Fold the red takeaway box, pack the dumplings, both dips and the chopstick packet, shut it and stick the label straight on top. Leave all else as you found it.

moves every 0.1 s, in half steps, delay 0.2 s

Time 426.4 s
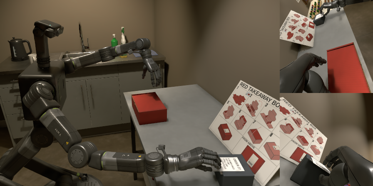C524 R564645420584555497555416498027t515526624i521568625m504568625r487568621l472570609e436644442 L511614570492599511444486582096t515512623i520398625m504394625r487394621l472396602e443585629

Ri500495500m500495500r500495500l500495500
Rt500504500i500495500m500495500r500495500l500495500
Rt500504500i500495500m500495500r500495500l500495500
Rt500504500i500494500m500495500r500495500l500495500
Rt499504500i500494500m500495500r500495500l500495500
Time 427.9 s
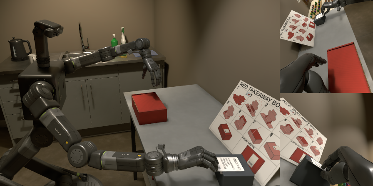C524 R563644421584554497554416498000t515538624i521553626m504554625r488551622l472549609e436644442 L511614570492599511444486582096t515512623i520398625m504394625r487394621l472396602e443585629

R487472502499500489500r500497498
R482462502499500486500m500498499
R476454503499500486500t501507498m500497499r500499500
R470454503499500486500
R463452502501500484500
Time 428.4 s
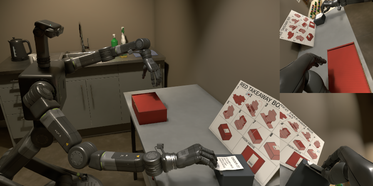C524 R561637421589546497546411499000t515541624i521551626m504553625r487548621l472549609e434647444 L511614570492599511444486582096t515512623i520398625m504394625r487394621l472396602e442585629

R456444504499500483500
R453430504499500480500
R459430503499500483500t501505498e480512495
R475456501501500490500t500504499i500496499e492506503
R490480502e500502506
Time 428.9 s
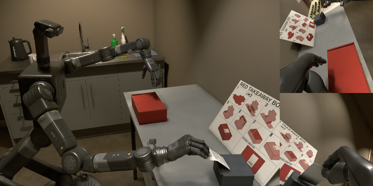C524 R552625421594534496534406499000t515541624i521551626m504553625r487549621l472549609e427651441 L511614570492599511444486582096t515512623i520398625m504394625r487394621l472396602e443585629

Re503502506
Rm500498499
hold
hold
hold
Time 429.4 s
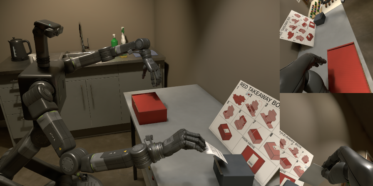C524 R551621421595532497532405499000t515540624i521551626m504552625r487549621l472549609e426652441 L511614570492599511444486581096t515512623i520398625m504394625r487394621l472396602e443585629

R497496503499500499500
R497496503 L496496502
hold
hold
L497498503
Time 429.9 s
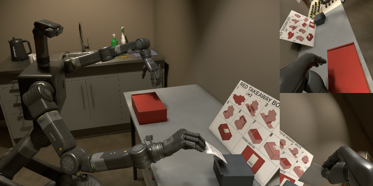C524 R551621421595531496531405499000t515540624i521551626m503552625r487549621l472549609e427652442 L511614570492599511444486582096t515512623i520398625m504394625r487394621l472396602e442585629

hold
R495496506
R483492536501498501500
R471484576
R460482610503494500500e440448400
R456486617503494500500t501506498i499495498e458442418
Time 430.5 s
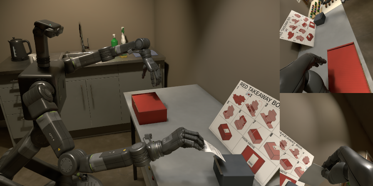C524 R548619430595531497531405499000t515540624i521551626m503552625r487549621l472549609e421650435 L511614570492599511444486582096t515512623i520398625m504394625r487394621l472396602e442585629

R456490620504494501500t501507498e479458454
R457490615501494501500m501497498r500499500e492470473
R459488614501494501500e501486490
R457486612501494501500e509496502
R459486614503494500500e516506512
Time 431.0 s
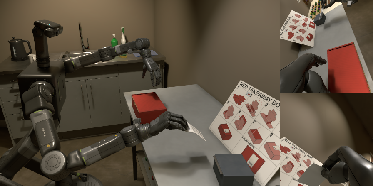C524 R538618459595532503532405498000t515540624i521551626m504552625r487548621l472549609e415640422 L511614570492599511444486581096t515512623i520398625m504394625r487394621l472396602e442585629

R459484614503494500500
R459488614501494501500t500505498m500498499
R457488612501494501500t500504499i500496499
R456492611503492500500e527526541
R454494610504494501500e529528548
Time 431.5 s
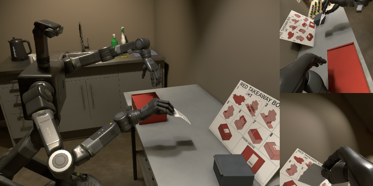C524 R529615484594533507533406498000t515540624i521551626m504553625r487548621l472549609e420644428 L511614570492599511444486582096t515512623i520398625m504394625r487394621l472396602e442585629

R453496608503494500500e528530555
R451500610501494501500e526534564
R451504610501492501500e523536567
R451504607503492503500e522536574
R453506606e519536577
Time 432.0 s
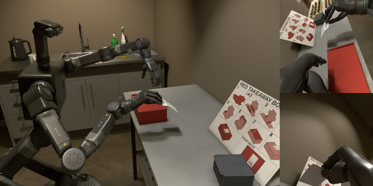C524 R518616511593534513534406497000t515540624i521551626m504553625r487548621l472549609e427652442 L511614570492599511444486582096t515512623i520398625m504394625r487394621l472396602e442585629

R451506604503496500500e515534581
R454506601503494500500e511530580
R455506597504494501500e508528577
R463506588503494500500e506522573
R471508579e505516569
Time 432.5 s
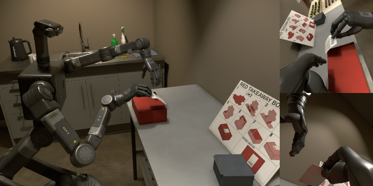C524 R507618536592534518535407496000t515540624i521551626m504553625r487548621l472549609e430660461 L511614571492599511444486582096t515512623i520398625m504394625r487394621l472396602e442585629

R481506569500498500500e504510561
R485506562e503506557
R489504542
hold
hold
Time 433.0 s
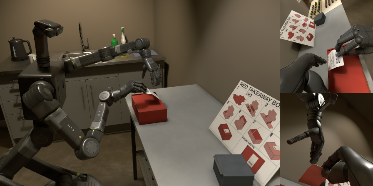C524 R502620553592534520535407496000t515540624i521551626m504553625r487548621l472549609e431663476 L511614571492599511444486582096t515512623i520398625m504394625r487394621l472396602e442585629

hold
hold
hold
R498498496
R500500494
hold
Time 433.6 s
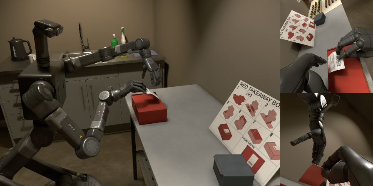C524 R502620553592534520535407496000t515540624i521551626m504553625r487548621l472549609e431663476 L511614571492599511444486582096t515512623i520398625m504394625r487394621l472396602e442585629

hold
hold
R497514503504502501500 L496510499
R496530504506504503500 L494524500
R494534503 L494534500
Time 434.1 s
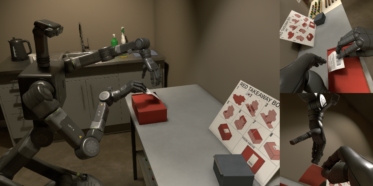C524 R503621553592534520536407495000t515540624i521551626m504553625r487548621l472549609e430663476 L511615571492599511444486582096t515512623i520398625m504394625r487394621l472396602e442585629

R497526500 L496532499
R497520497501500499500 L496532499
R497522497 L496534499
R494522497 L494532500
R493522499e495504490 L494532500
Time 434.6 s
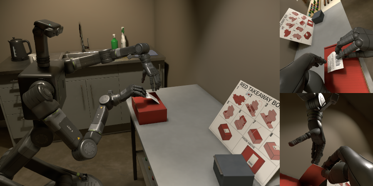C524 R502628553592534519536407493000t515540624i521551626m504553625r487548621l472549609e426666476 L510623571492599511444486582096t515512623i520398625m504394625r487394621l472396602e442590631

R491522498 L494532500
R491522498 L496532499e497512506
R491522498 L496532499
R493520499 L497532497
R494516497 L497534500
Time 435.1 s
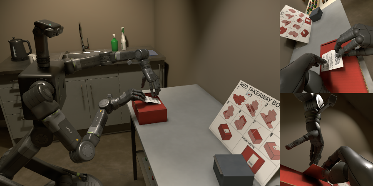C524 R501634553592534519536407492000t515540624i521551626m504553625r487548621l472549609e424667474 L509632571492599511444486582096t515512623i520398625m504394625r487394621l472396602e441594633

R496510499 L499530499
L500524500
R497500500i500498499m500499500 L499514499
R499498499t500501500i500499500
Rt500499500i500501500m500501500r500501500l500501500 Lm500499501
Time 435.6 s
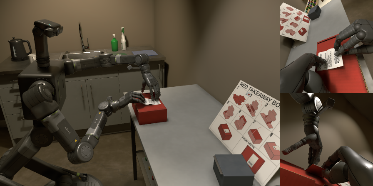C524 R500637553592534519536407493000t514539625i521550625m504553625r487548621l472549609e423668473 L509638571493599510444488582096t515512623i520398625m504395625r487394621l472396602e441598634

Rt500499500i500502501r500502500l500502500 Lm500499501
Rt500498500i500506502m500503500r500503500l500503500 Lm500498501
Ri500507502m500502500
Ri500503500 Lm500498501
hold
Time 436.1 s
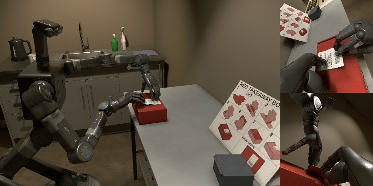C524 R500637553592534519536407493003t514537625i521555627m504555625r487551621l473551609e423668473 L510638571493599510444488582096t515512623i520398625m504395625r487394621l472396602e441598634

Rt501499499i500500499m500501500r500501500l500501500 Lm500498501
R499496499t501498499i500502500m500502500r500502500l500502500 Lm500497501
Rt501497499
R499494499t500496500i500506500m500503500r500508500l499508500
Rt500496500m500503500r500508500l500507500 Lm499497500
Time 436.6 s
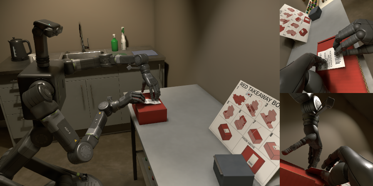C524 R500637553592534519536407493007t515534624i521555626m504557625r487552621l473553609e423668473 L510638571494599510444489582096t515512623i520398625m504395626r487394621l472396602e441598634

R491494498l500506500
R483494495i500501500l500504500 Lm499496499
R473492494
R463488490t500502499
R451478485t499503499
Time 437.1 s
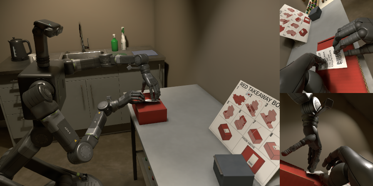C524 R497636552592534519536407492016t515529625i521560626m504560625r487560621l472562609e422668473 L510638571494599509444489582096t515512623i520398625m505392625r487394621l472396602e441598634

R447468478t499502499i500501499m500501500r500501500l500501500e488506484 Lm498499500
R453458465497496506500 L497498500m498501501
R472458450492492512500t500498500i500504500m500504500r500504500l500503500 L494488500m498502501
R498460431488486519500 L480482495
R515462419483482525500t500495500i500504500m500505500r500505500l500505500e536446403 L458480489m500502500
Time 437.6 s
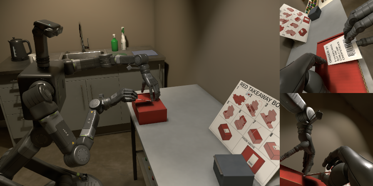C524 R488629546590538521540408495016t515530624i521562625m504561625r487562621l472564609e420668467 L509638571493599510444487582096t515512623i520398625m503391625r487394621l472396602e441598634

R524460411482480529500t500495500i500503500e547420386 L439484487m501502500e480486531
R524462411480478531500t500494500i500503500m500503500r500503500l500504500e542402379 L429490486
R524464414480478531500t500494500i500504500m500504500r500503500l500504500e528390377 L436498487
R524464414480478531500t501494500i500504500m500504500r500504500l500504500e513378379 L447506490
R526464415482480532500t501493500i500505500m500505500r500504500l500504500e497372387 L467514494
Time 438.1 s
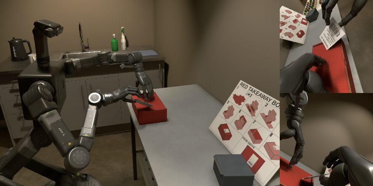C524 R493621525575561527559421517029t515523624i521567625m504567625r487568621l472570609e428649440 L496635568492599511444487582096t515512623i520398625m504394625r487394621l472396602e437595641

R526466418483480531500i500503500m500503500 L481520497
R516476447490486520500t500497501 L493520499
R503488479 L497506500
Rt500501501 L497484503
Rt500502500 L499462504m501499500
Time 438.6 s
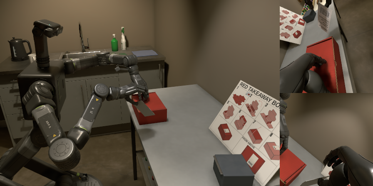C524 R497615510558577528569436533041t515516624i521571625m504572625r487572621l472574609e426627421 L492638567492599511444487582096t515512623i520398625m503395625r487394621l472396602e435597643

Rt500502500 L498440514500498500500
Rt500502500 L490438529499494499500
Rt500502500 L476450562498486496500
Rt499502500 L466466591494480495500
Rt499502500 L460474610493476493500e416498583
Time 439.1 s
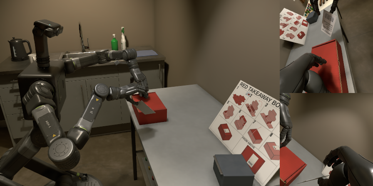C524 R497615510558577528569436533038t515519625i521571625m504572625r487572621l472574609e426627421 L490627573493599510440488579096t515512623i520398625m504394625r487394621l472396602e432593647

L457476612493474493500e406496580
R499498501 L457478612494474495500
Rt500501500 L457476612494474495500
L456478614494476495500
L460478604494478495500
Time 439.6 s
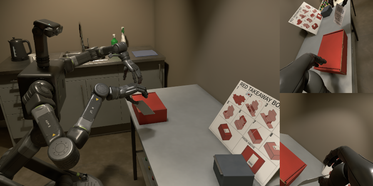C524 R497615510558577528569436533036t515521625i521571625m504572625r487572621l472574609e425627421 L480621603498600502422497563096t515512623i520398625m504394625r487394621l472396602e409593666

L474486568496486496500
L487494529499494499500
hold
Rt500499500
hold
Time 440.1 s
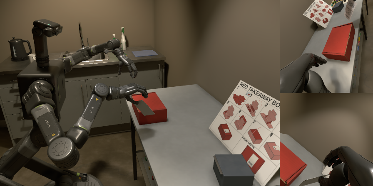C524 R497615510558577528569436533036t515521625i521571625m504572625r487572621l472574609e426627421 L475619615500600499417500556096t515512623i520398625m504394625r487394621l472396602e396594672

hold
L499498499
R497498500 L500498497
hold
R499498501t501500499 L500498497
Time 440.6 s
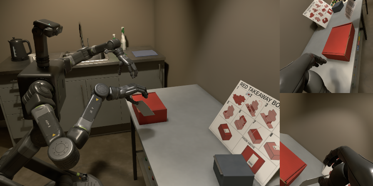C524 R497615510558577528569436533036t515520625i521571625m504572625r487572621l472574609e426627421 L476619614500600500418500557096t515512623i520398625m504394625r487394621l472396602e396594672

hold
hold
Rt500499500
hold
hold
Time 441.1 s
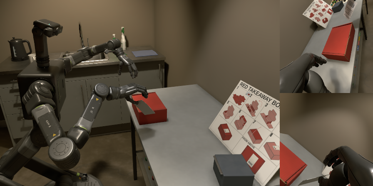C524 R497615510558577528569436533037t515520624i521571625m504572625r487572621l472574609e426627421 L476619614500600500418500557096t515512623i520398625m504394625r487394621l472396602e396594672

Rt500500501
hold
hold
Rt500501500
hold
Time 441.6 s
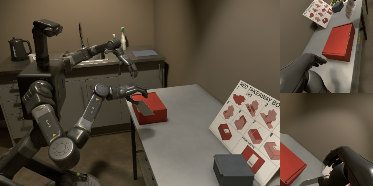C524 R497615510558577528569436533037t515520625i521571625m504572625r487572621l472574609e426627421 L476619614500600500418500557096t515512623i520398625m504394625r487394621l472396602e396594672

Rt500507500i500496500m500495500r500495500l500495500
hold
Rt500506500i500496500m500495500r500495500l500495500
Rt500506500i500495500m500495500r500495500l500495500
Rt500505500m500495500r500495500l500495500
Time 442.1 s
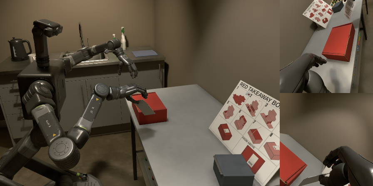C524 R497615510558577528569436533026t515526625i521568625m504567625r487567621l472569609e426627421 L476619614500600500418500557096t515512623i520398625m504394625r487394621l472396602e396594672

Rt500505500i500495500m500495500r500495500l500495500
Rt500506500i500495500m500495500r500495500l500495500
Rt499506500i500495500m500495500r500495500l500495500
Rt499506500i500495500m500495500r500495500l500495500
Rt500500499i500495500m500495500r500495500l500495500
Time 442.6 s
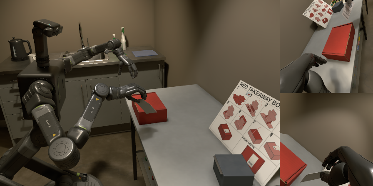C524 R497615510558577528569436533010t515534625i521560625m504559625r487559621l472561609e426627421 L476619614500600500418500557096t515512623i520398625m504394625r487394621l472396602e396594672

Ri500495500m500495500r500495500l500495500
Rt500497500i500495500m500495500r500495500l500495500
Ri500495500m500496500
Rt500504499i500499499m500500499r500496500l500496500
hold
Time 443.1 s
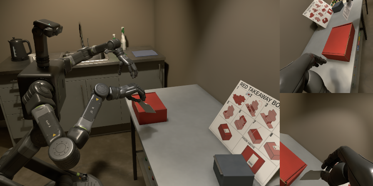C524 R497615510558577528569436533003t515534625i521552626m504551626r487551622l472554609e426627421 L476619614500600500418500557096t515512623i520398625m504394625r487394621l472396602e396594672

Rt500507498i500499499m500499499r500496500l500496500
Rt500504499
Rt500503500m500498500
hold
Rt500503500
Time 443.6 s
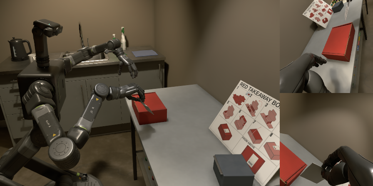C524 R497615510558577528569436533000t515539624i521552625m504552625r487547622l472549609e426627421 L476619614500600500418500557096t515512623i520398625m504394625r487394621l472396602e396594672

Rt500504499i500498499
R499498499500502497500 L503498494
R503500503505508488500t500504499i499496499m500498499 L521494471501506501500
R508500510512514475500 L543492444504512504500
R512500514515518468500 L557490428506518505500e591480456
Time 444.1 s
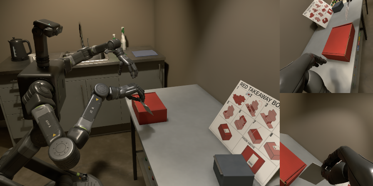C524 R497615511562573527567432530000t515540624i521552625m504552625r487547622l472549609e426628422 L478618611499600500419499558096t515512623i520398625m504394625r487394621l472396602e399594671

R513500515515518468500t500506498m501497499 L561488423506518505500e594482447
R512502522515520468500t501507498 L560486425504518504500e587482443
R509502532515520468500 L557488425504518504500
R504504547511516473500i500495499m500497499 L557488428506518503500
R501506558508512480500 L556490427504518504500
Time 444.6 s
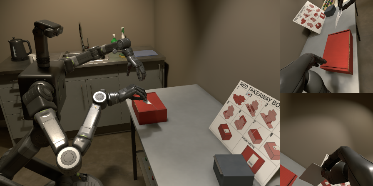C524 R501615516581553525551415512000t515540624i520552625m504551625r487547622l472549609e425648435 L492616594495600505428493569096t515512623i520398625m504394625r487394621l472396602e421590657

R502510575506510484500i500495498e513554596 L557488425503518503500
R501512588506508487500 L557488425504518504500
R499510591506508487500 L557488428506518503500
R497510587506508487500 L553488432506516503500
R492508580504504490500e500524584 L533490455
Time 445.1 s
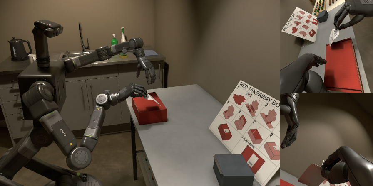C524 R503617534590539520540408503000t515540624i521551625m504551625r487547622l472549609e427662459 L506614576492599510440487579096t515512623i520398625m504394625r487394621l472396602e439586636

R488506573501502493500e503512568 L512494481500504500500
R486504566e506506559
R487504559e503506554
R492502536e501502531
L499498499
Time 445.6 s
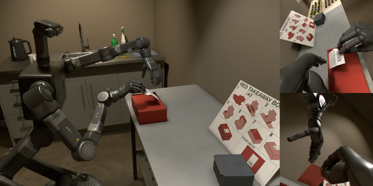C524 R501619551592534518535406500000t515540624i521551625m504551625r487547622l472549609e427666477 L511613571492599511444486582096t515512623i520398625m504394625r487394621l472396602e443585628

hold
hold
hold
hold
hold
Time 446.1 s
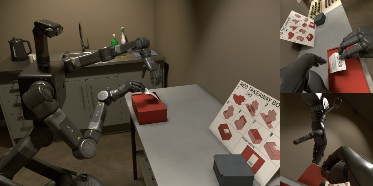C524 R501619553592534518535406500000t515540624i521551625m504551625r487547622l472549609e427666478 L511613571492599511444486582096t515512623i520398625m504394625r487394621l472396602e443585628

R500498497
hold
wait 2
R501514499503502500500 L496510499
R504528498506502500500 L496522499
R504534498 L494530497
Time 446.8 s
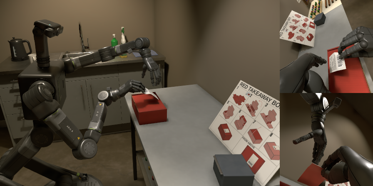C524 R501620553592534518535406500000t515540624i521551625m504551625r487547622l472549609e427666478 L511614571492599511444486582096t515512623i520398625m504394625r487394621l472396602e443585629

R501524499501500501500 L494528497e498508509
R499520499 L494528497
R497518500 L494528497
R494520500t500507497 L494528497
R491520498 L494530500
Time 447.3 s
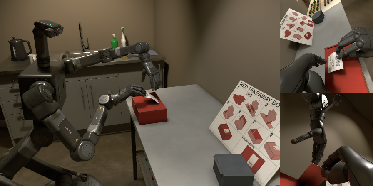C524 R502627553592534518535407498000t515540624i521551625m504551625r487547622l472549609e423668477 L510622570492599511444486582096t515512623i520398625m504394625r487394621l472396602e442589631

R490522496 L494528500
R489520498 L496528499
R489522498e491502489 L494528497
R490520499 L494530497
R491520498 L496530499
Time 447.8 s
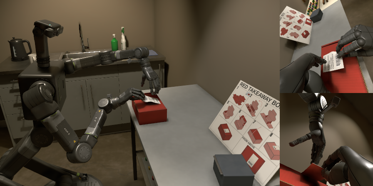C524 R500633553592535518535407498000t515540624i521551625m504551625r487547622l472549609e420670476 L509629570492599511444486582096t515512623i520398625m504394625r487394621l472396602e441593633

R491520498 L499532499
R493514496 L499532499
L499532499
L497526500
L497520500
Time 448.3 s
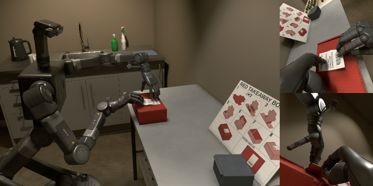C524 R498637552592534518535407498000t515540624i521551625m504551625r487547622l472549609e418671474 L509638570492599511444487582096t515512623i520398625m505394625r487394621l472396602e441597633

L497518500m499500501
hold
Lm499499501
hold
Lm499498501
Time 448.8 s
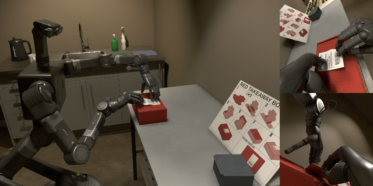C524 R498637552592534518535406498000t515540624i521551625m504551625r487547622l472549609e418671474 L509638570494599509444489582096t515512623i520398625m504395625r487394621l472396602e441599634

hold
Lm499497502
hold
hold
R500496500t500503499i500498499m500498499
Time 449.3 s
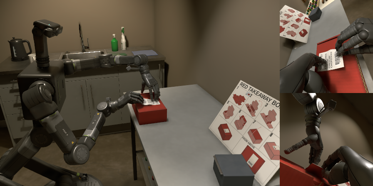C524 R498637552592534518535406498000t515540624i521551625m504551625r487547622l472549609e418671474 L509638570495599509444490582096t515512623i520398625m504395626r487394621l472396602e440599635

R500492500t501500500i500499500m500499500 Lm499496501
R500490500t500499500i500501500m500501500r500501500l500501500 Lm499496500
R499490499
Ri500502500m500502500r500502500l500502500 Lm499495500
Rt500500499i500502500m500502500r500502500l500502500 Lm498495500
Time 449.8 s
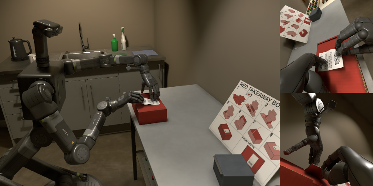C524 R498635552592534518535406498000t515537624i521551625m504551625r487547622l472550609e418670475 L509638570495599509444490582096t515512623i520398625m504395626r487394621l472396602e440599635

Rt500493500i500509500m500510500r500507500l499509500
Rt500490500i500510500m500511500r500512500l500511500
Rt500490500r501510500l500510500
Rt500493499r500509500l500507500
Rr500505500l500505500 Lm498495500
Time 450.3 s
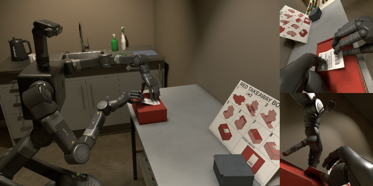C524 R498635552592534518535406498022t515526624i521562625m504563625r488559621l472562609e418670475 L509638570495599509444490582096t515512623i520398625m504395625r487394621l472396602e440599635

hold
R489498498t501501500
R477498495t501502501 Lm498494500
R469496493t501503500
R464496492t500503500
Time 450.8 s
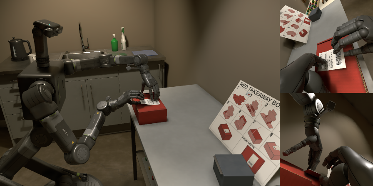C524 R497635552592534518535406498024t516524625i521563625m504564626r487563621l472566609e418671474 L509638570495599509444490582096t515512623i520398625m504391625r487394621l472396602e440599635

R464494492t499504500 L496516502m498500501
R467496492 Lm499503501
R471498493t499503500 Lm500505502
R474500493t500503500e490504491 Lm500506502
R483498495t500502500 Lm500508502
